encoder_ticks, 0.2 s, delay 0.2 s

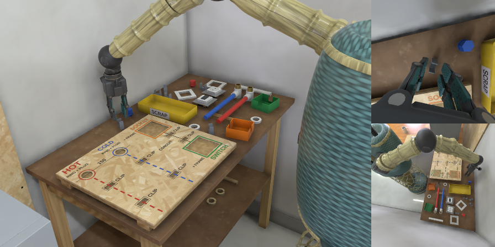R joints 117 -3 11 67 -11 -52 46, 934 -92 67, 0 -1 -100, -51 -86 1, 34. Torso joints 615. Base. Camera 10 809 739, 48 -72 -50, -84 -54 -3
3384,2009,2172,2805,1925,1457,2568,34,615,0,0,2048

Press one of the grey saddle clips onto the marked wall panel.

3367,2007,2167,2800,1927,1471,2571,34,614,0,0,2048
